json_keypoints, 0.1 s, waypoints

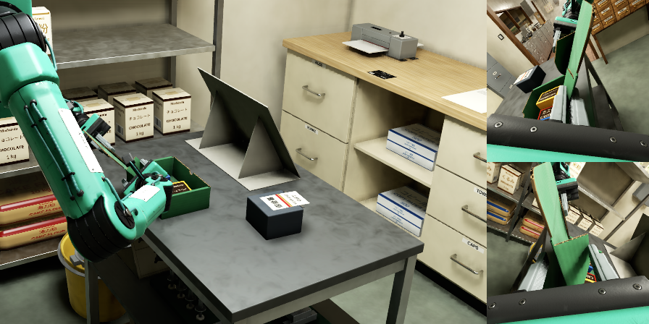R 409 -74 983, 17 97 -18, 75 0 67, 60. L 401 93 982, 19 -96 -19, -74 -1 -67, 6. Base. Camera -237 -1539 1763, 51 75 -42, 84 -53 6
{"right": {"points": [388.9, -190.6, 1005.4, 379.1, -74.2, 956.9, 438.7, -74.5, 1010.0]}, "left": {"points": [378.5, 208.4, 1005.0, 391.7, 92.7, 973.4, 410.8, 93.0, 990.6]}, "base": [0.0, 0.0, 0.000]}

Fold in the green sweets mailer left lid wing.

{"right": {"points": [388.8, -189.8, 1004.8, 401.1, -73.5, 976.1, 416.2, -73.5, 989.5]}, "left": {"points": [380.6, 208.4, 1004.9, 394.3, 92.7, 974.6, 409.2, 92.7, 988.0]}}
